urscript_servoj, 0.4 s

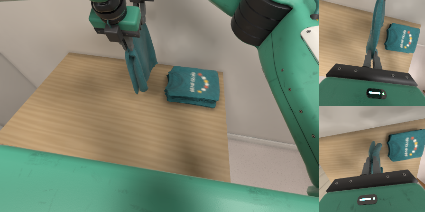R joints 106 -14 -89 44 -83 96 -121, 675 164 295, 10 0 -99, -2 -100 0, 7. L joints 117 46 -95 125 92 -87 77, 508 167 295, 38 -1 -92, -2 -100 0, 7. Torso joints 559. Base. Camera 127 11 558, 56 9 -82, 15 -99 0
servoj([1.8415, -0.2380, -1.5500, 0.7618, -1.4496, 1.6724, -2.1183]) # right
rq_move(238) # right
servoj([2.0442, 0.8083, -1.6506, 2.1775, 1.6038, -1.5149, 1.3481]) # left
rq_move(240) # left
set_torso([0.559])
set_base([0.000, 0.000, 0.0000])

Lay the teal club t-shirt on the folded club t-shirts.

servoj([1.8423, -0.2392, -1.5506, 0.7620, -1.4511, 1.6713, -2.1188]) # right
rq_move(243) # right
servoj([2.0454, 0.8109, -1.6497, 2.1801, 1.6052, -1.5154, 1.3497]) # left
rq_move(242) # left
set_base([0.012, -0.060, -0.0004])
